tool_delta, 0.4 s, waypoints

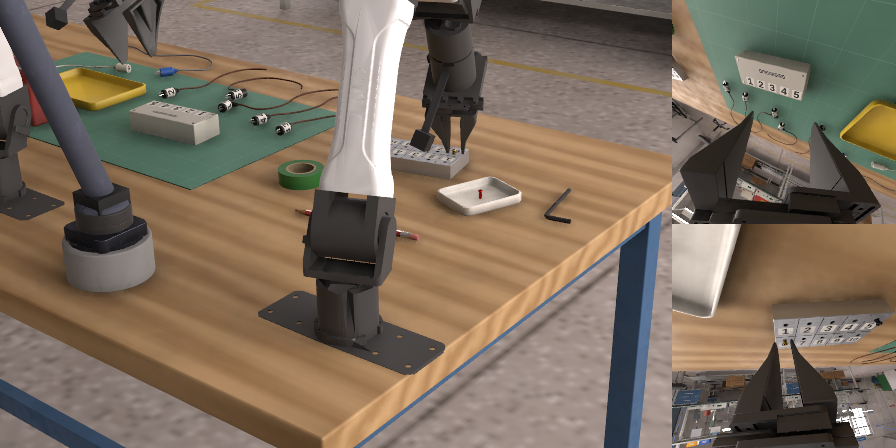R 145 545 1422, 15 86 49, -96 1 27, 18. L -315 460 1627, 47 88 7, -69 31 66, 75. Camera 1398, -1 42 91, 100 3 0

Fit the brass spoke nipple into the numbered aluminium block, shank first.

R493500480500502500528 L500500500
